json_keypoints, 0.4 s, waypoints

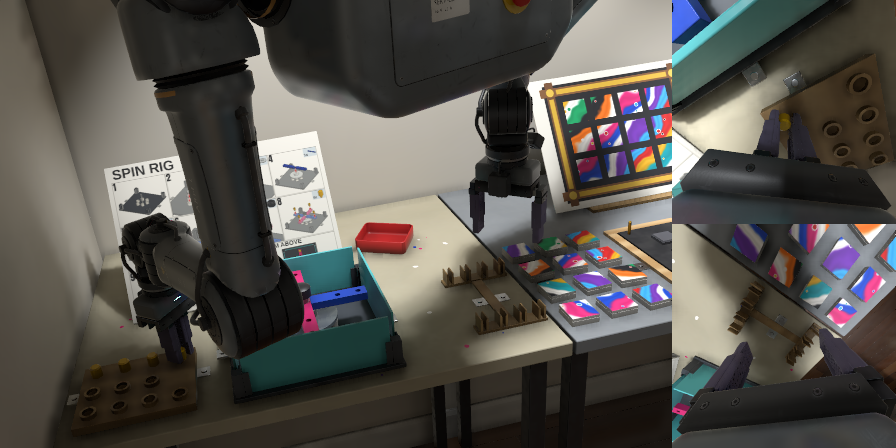R 124 -300 130, 0 0 -100, -94 -33 0, 94. L 377 224 21, 0 0 -100, -42 91 0, 16. Base. Camera -539 500 645, 75 -51 -42, -60 -79 -11
{"right": {"points": [124.4, -299.3, 250.5, 178.0, -280.8, 130.4, 70.5, -318.6, 130.6]}, "left": {"points": [376.8, 224.6, 141.2, 369.0, 240.7, 21.1, 384.3, 207.5, 21.3]}, "base": [0.0, 0.0, 0.000]}

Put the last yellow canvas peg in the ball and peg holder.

{"right": {"points": [124.1, -299.5, 250.2, 177.7, -281.0, 130.1, 70.2, -318.8, 130.4]}, "left": {"points": [376.6, 224.3, 141.2, 365.9, 246.7, 21.1, 387.0, 200.8, 21.3]}}
